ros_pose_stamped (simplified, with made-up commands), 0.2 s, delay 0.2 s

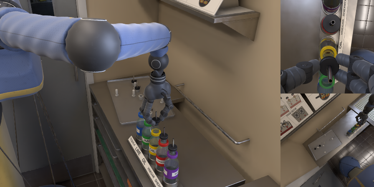R 593 -458 245, 0 0 -100, -100 -5 0, 23, tips 0 -23 176, 15 24 178, -15 23 178. Base. Camera 196 -1327 919, 30 81 -50, 94 -35 0
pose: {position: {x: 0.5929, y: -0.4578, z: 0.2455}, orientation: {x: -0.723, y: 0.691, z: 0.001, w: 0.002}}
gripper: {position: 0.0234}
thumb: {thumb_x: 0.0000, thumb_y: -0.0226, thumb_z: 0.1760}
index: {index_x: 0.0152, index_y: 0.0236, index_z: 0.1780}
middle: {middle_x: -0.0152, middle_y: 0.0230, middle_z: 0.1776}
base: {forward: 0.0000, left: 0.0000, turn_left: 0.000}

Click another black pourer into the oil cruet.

pose: {position: {x: 0.5932, y: -0.4591, z: 0.2454}, orientation: {x: -0.723, y: 0.691, z: -0.001, w: 0.001}}
gripper: {position: 0.0084}
thumb: {thumb_x: 0.0000, thumb_y: -0.0066, thumb_z: 0.1700}
index: {index_x: 0.0152, index_y: 0.0080, index_z: 0.1725}
middle: {middle_x: -0.0152, middle_y: 0.0099, middle_z: 0.1736}
